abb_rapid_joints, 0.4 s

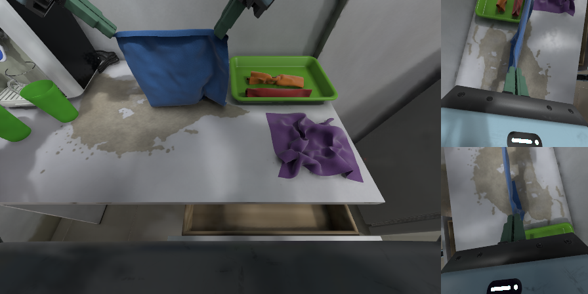R joints 145 23 -88 77 -63 69 -38, 613 -2 354, 14 57 -81, 99 0 17, 2. L joints 130 46 -63 79 -70 91 -53, 615 232 354, 15 -57 -81, -99 -1 -17, 2. Torso joints 238. Base. Head 0 57. Camera 234 0 495, 54 0 -84, 0 -100 0
T_ROB_R: MoveAbsJ [145.4,22.7,-87.7,77.2,-62.9,68.7,-37.7], vmax, fine, tool0;
T_ROB_R: g_MoveTo 2.0;
T_ROB_L: MoveAbsJ [130.1,45.6,-62.5,79.3,-70.5,91.3,-52.8], vmax, fine, tool0;
T_ROB_L: g_MoveTo 1.8;
Set_torso [238.3];
Set_base [0.0,0.0,0.0];
Set_head [-0.1,57.4];

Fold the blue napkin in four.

T_ROB_R: MoveAbsJ [143.5,27.8,-89.4,90.5,-66.7,62.9,-30.9], vmax, fine, tool0;
T_ROB_R: g_MoveTo 3.9;
T_ROB_L: MoveAbsJ [124.5,52.7,-61.7,92.5,-70.1,86.3,-49.0], vmax, fine, tool0;
T_ROB_L: g_MoveTo 3.8;
Set_base [-0.1,0.0,0.0];
Set_head [-0.2,57.2];
